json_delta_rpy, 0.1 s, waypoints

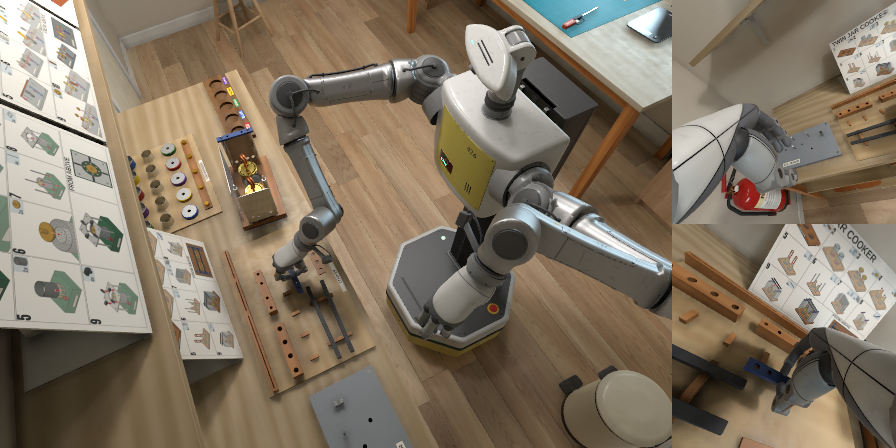R 641 -29 888, 0 0 -100, 99 -11 0, 4, tips 17 36 122, 21 64 123, 7 48 68, -11 47 60. L 426 362 1254, 0 -1 -100, -96 -26 0, 35, tips 14 -25 134, 26 -77 136, 7 -77 135, -11 -43 71. Base. Camera 659 554 2061, -15 -50 -85, -90 42 -8

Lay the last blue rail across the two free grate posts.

{"right": {"position": {"x": 0.7, "y": -22.4, "z": 75.2}, "rotation": {"roll": 0.0, "pitch": 0.1, "yaw": -7.8}, "grip": 0.00, "thumb": {"thumb_x": 4.0, "thumb_y": 23.0, "thumb_z": -10.0}, "index": {"index_x": 2.2, "index_y": -21.8, "index_z": -12.7}, "middle": {"middle_x": 0.0, "middle_y": 0.0, "middle_z": -0.1}, "ring": {"ring_x": 0.0, "ring_y": 0.1, "ring_z": 0.0}}, "left": {"position": {"x": -0.7, "y": 0.2, "z": -0.1}, "thumb": {"thumb_x": -0.5, "thumb_y": 0.0, "thumb_z": 0.0}, "index": {"index_x": 0.0, "index_y": 0.9, "index_z": 0.0}, "ring": {"ring_x": 0.0, "ring_y": 0.0, "ring_z": 0.1}}}
